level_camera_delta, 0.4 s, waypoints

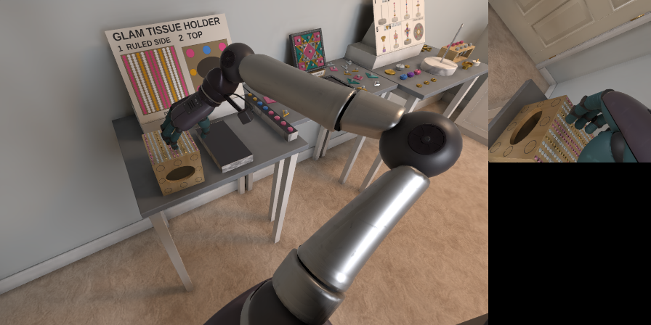R -143 402 485, -20 93 31, -86 -1 -51, 65, tips 15 7 124, 21 86 126, 4 87 126, -12 88 122, -28 82 110. Base. Camera 578, 0 71 71, 100 0 0

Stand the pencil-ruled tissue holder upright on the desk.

R471554422547472537479t500512500i500489500m500490500r500488500l500495500 B500500500
